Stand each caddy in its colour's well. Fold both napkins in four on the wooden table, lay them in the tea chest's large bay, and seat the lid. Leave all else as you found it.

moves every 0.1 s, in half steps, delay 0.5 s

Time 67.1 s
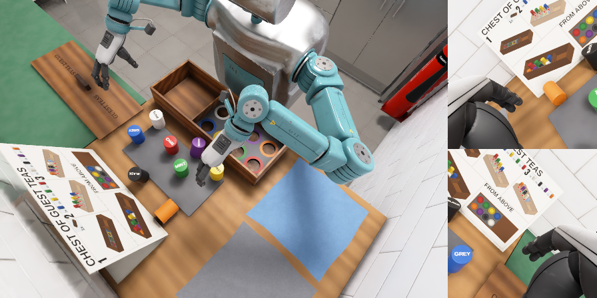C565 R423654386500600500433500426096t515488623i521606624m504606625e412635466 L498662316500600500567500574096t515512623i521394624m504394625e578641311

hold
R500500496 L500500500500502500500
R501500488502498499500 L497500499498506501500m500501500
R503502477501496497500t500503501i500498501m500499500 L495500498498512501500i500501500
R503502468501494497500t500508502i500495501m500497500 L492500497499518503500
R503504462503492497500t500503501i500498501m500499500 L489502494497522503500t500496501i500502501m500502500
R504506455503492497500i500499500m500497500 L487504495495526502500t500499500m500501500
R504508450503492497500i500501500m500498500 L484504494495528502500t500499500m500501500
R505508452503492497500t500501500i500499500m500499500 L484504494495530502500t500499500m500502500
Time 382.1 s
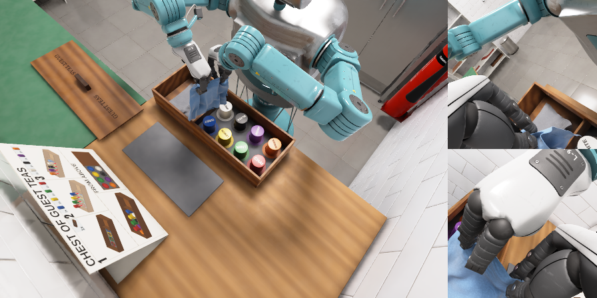C565 R484648374500600500559500419000t515537625i521550626m504551625e439630450 L499648385500600500558500419000t513463624i521450626m502450625e571623334

R464502542500490500500 L459502546500490500500e465476531
R463504540500490500500 L461502546501490502500e466476532
R465502539501492502500 L461500546501490502500
R465502539503492501500 L461504546500490500500
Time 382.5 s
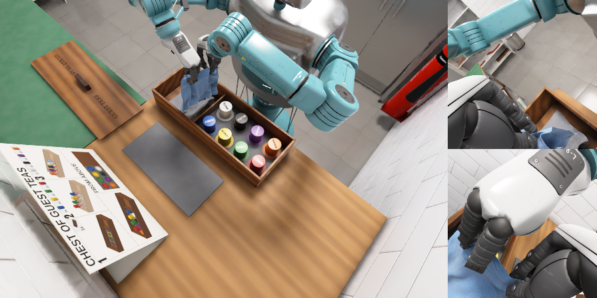C565 R477648383500600500564500423000t515537625i521550626m504551625e435633459 L491648395500600500564500423000t513463624i521450626m502450625e562620339

R467502539502490499500 L463502545500492500500
R471502534500492500500 L468502540501492502500
R477502528500494500500 L474502531501494502500
R484502518500494500500 L483502521500496500500
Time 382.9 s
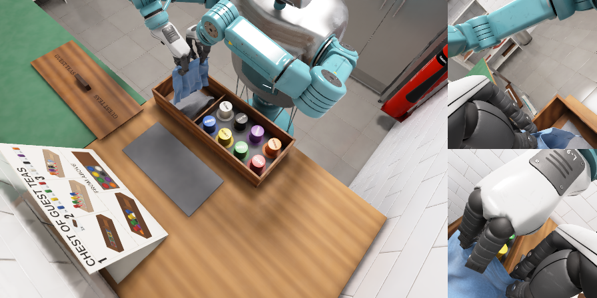C565 R469649392500600499569500428000t515537625i521550626m504551625e432636467 L483649404500600500569500428000t513463624i521450626m502450625e555616345

R488502512 L489500514500496500500
L494500507
L499500503
R500500500
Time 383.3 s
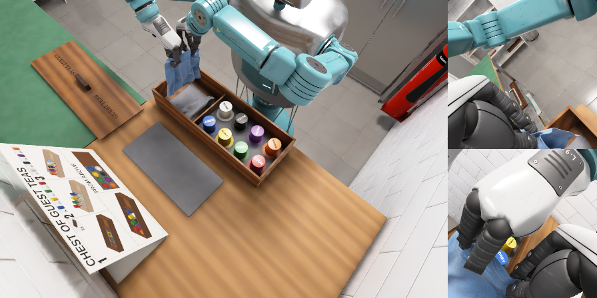C565 R463649399500600500573500432000t515537625i521550626m504551625e430638473 L476649413500600500573500432000t513463624i521450626m502450625e548614352

hold
L500500500
hold
hold
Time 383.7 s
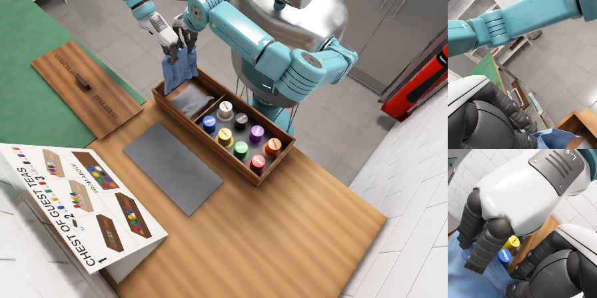C565 R462649401500600500574500433000t515537625i521550626m504551625e430639474 L474649415500600500574500433000t513463624i521450625m502450625e546614354

hold
hold
hold
hold
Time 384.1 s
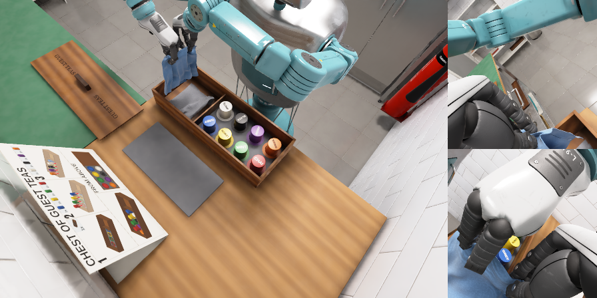C565 R462649401500600500574500433000t515537625i521550626m504551625e430639474 L474649415500600500574500433000t513463624i521450625m502450625e546614354

hold
hold
hold
hold
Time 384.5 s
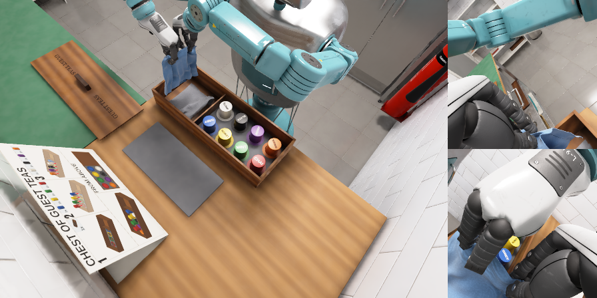C565 R462649401500600500574500433000t515537625i521550626m504551625e430639474 L474649415500600500574500433000t513463624i521450625m502450625e546614354

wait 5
R501504502 L502504504
R502510505 L503510507
R505516511 L505516511
R504520514502500499500 L506520513e501496502
R501526513 L504526514
R497532512 L499530512
R493536510e498512521 L493536510
R491536508 L493536510
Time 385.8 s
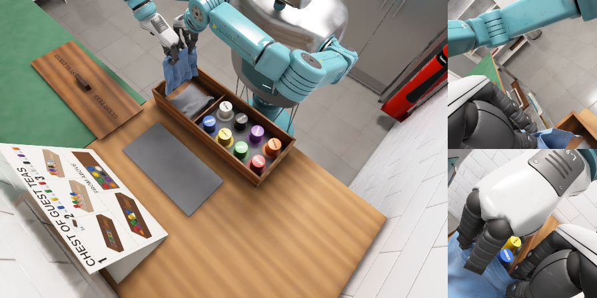C565 R462651402500600500574500433000t515537625i521550626m504551625e430640476 L474651416500600500574500433000t513463624i521450625m502450625e546614354

R489532509m501486492 L491532510
R490532511 L490532511
R486530513 L486530513
R483528512 L484528514
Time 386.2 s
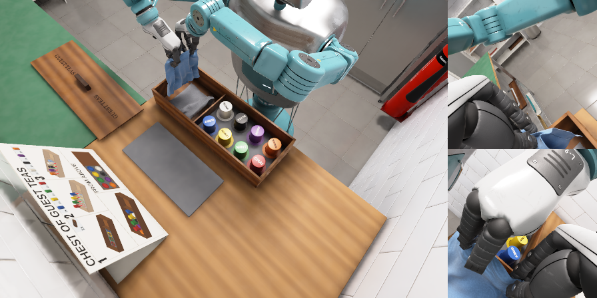C565 R462658405500600501574500433000t515537625i521550626m504551625e429643480 L474658418500600500574500433000t513463624i521450625m502450625e545615354

R483522512 L484522514
R483518512 L485518511
R486512508 L488512507
R492508506 L492508506
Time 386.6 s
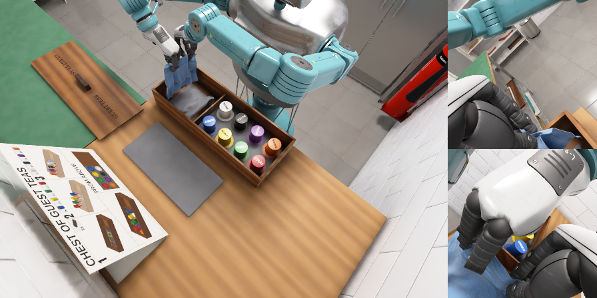C565 R460665407500600501574500433000t515537625i521550626m503550625e429646484 L472665421500600500574500433000t513463624i521450625m502450625e542618355

R495504502 L495504504
hold
hold
hold
